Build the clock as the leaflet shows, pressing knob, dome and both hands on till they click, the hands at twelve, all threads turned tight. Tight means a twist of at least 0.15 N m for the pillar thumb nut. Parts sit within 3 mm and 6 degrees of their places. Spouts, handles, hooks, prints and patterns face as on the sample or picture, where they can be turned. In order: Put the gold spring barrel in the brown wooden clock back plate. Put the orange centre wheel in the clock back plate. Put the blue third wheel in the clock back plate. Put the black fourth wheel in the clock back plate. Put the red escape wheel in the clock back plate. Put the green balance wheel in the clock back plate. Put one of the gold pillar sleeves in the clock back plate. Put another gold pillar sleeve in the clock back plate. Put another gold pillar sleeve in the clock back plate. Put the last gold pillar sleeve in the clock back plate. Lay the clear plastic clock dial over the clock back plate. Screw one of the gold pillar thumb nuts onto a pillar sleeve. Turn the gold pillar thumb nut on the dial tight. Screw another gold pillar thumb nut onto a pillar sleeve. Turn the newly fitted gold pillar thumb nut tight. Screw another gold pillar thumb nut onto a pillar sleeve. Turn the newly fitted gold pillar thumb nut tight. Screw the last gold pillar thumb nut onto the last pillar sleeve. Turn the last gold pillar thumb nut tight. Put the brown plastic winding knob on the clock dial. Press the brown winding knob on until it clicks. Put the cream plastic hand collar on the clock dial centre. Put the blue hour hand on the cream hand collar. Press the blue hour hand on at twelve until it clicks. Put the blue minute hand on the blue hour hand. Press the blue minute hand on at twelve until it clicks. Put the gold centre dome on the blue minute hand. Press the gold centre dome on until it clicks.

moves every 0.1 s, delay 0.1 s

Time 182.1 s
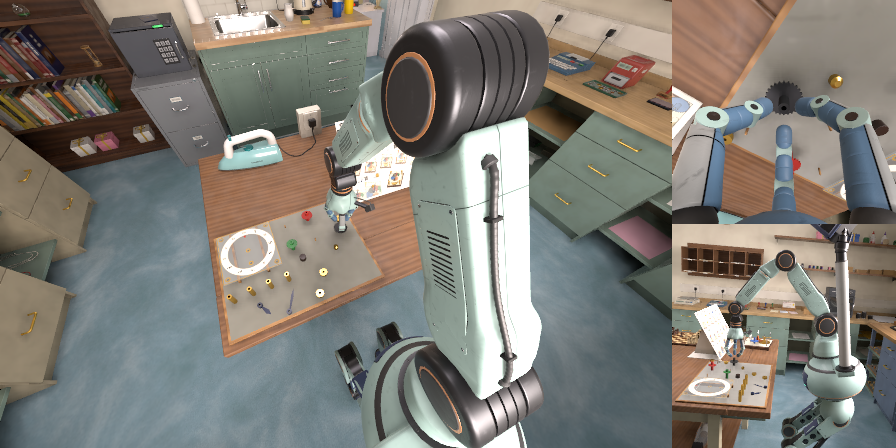C555 R504650360500600500415500447024t500480647i518510647m483510647e527523305 E476555

R500514500t500505500i496498500m505497500
R500508500t500505500i496498500m505497500
R500504499t500505500i496498500m505497500
Rt500505500i496497500m505497499
R500500500t500503500i496497500m501499499
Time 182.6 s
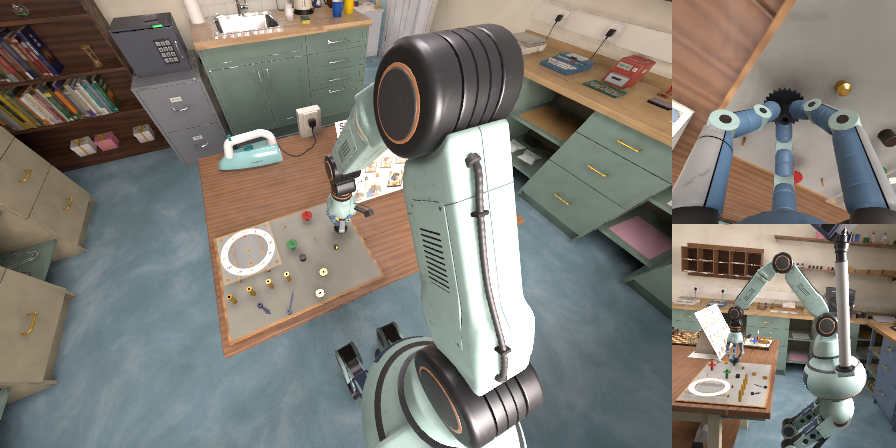C556 R504655360500600500415500447010t500487647i512507647m489506647e525526308 E476555

Rt500502498i497498498m505497497
Rt500506496i492496495m509495495
R500498500m510495495
R500488500
R502477501500501500500m508496496
